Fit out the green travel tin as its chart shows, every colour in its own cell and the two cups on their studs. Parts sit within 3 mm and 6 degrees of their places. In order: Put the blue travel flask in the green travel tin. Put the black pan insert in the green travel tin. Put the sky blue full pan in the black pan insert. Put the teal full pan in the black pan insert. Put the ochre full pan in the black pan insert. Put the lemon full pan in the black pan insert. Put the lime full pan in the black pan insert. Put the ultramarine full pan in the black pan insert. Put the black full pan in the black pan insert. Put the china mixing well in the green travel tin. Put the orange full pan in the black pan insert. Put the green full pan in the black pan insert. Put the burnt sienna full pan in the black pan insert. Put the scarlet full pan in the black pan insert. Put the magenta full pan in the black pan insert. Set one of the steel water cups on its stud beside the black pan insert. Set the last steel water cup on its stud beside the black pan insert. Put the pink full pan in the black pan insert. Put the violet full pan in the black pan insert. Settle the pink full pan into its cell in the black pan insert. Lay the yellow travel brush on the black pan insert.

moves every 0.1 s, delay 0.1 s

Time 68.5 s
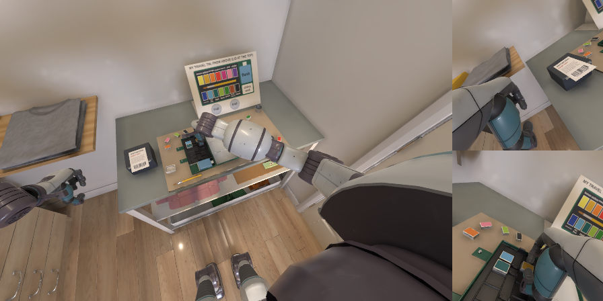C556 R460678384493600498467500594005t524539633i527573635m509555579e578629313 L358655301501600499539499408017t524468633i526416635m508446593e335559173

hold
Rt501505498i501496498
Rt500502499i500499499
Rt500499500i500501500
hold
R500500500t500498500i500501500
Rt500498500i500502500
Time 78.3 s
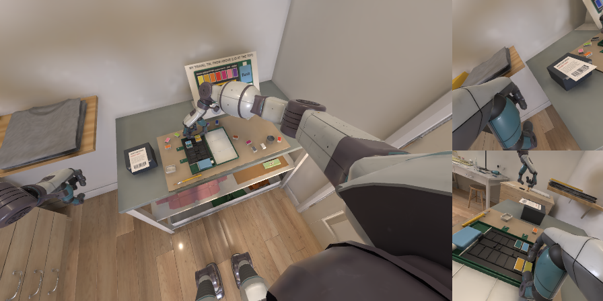C556 R457678389508598481406502467014t524533634i526580635m509555579e559598343 L358655301501600499539499408017t524468633i526416635m508446593e335559174

R500500501
R500496501i499503501
R499491501500502500500i499503501
R492487502502507500500
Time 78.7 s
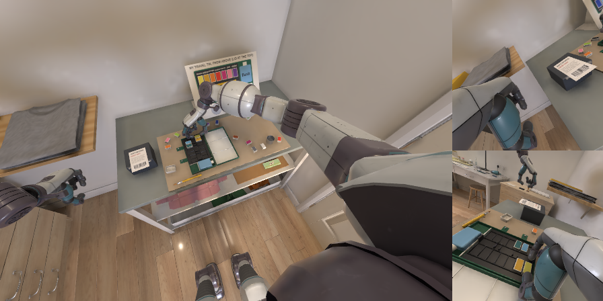C556 R457677389508598481406502467018t524531634i526584635m509555579e559598343 L358655301501600499539499408017t524468633i526416635m508446593e335559173

R485487502503514499500i500501500m500500506
R476489503505522498500i500499500m500500507e510493503
R469493505507527498500m500501509
R466498506509530499500m500500508e503501499
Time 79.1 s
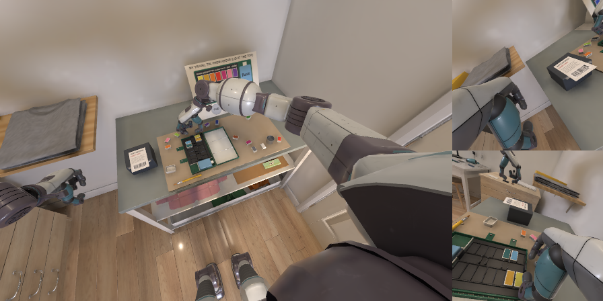C556 R449671390506599485401505491018t524531634i525585635m509554585e562595344 L358655301501600499539499408017t524468633i526416635m508446593e335559173

R465500506509532500500m500500506e499511494
R466503505510531501500m500500504e494515493
R466506505510529502500
R474509504508522503500
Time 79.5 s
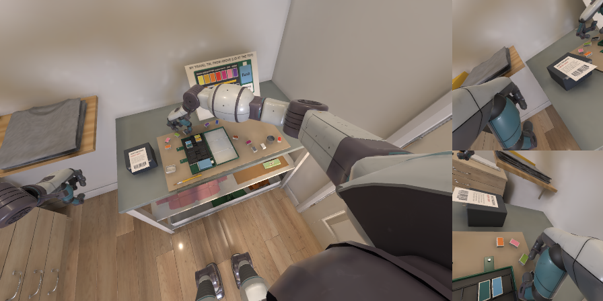C556 R435672393503600494406504535018t524531634i525585635m509555592e560598343 L358655301501600499539499408017t524468633i526416635m508446593e335559173

R485512503506513502500
R494510501
R498506500502502500500
R500501501
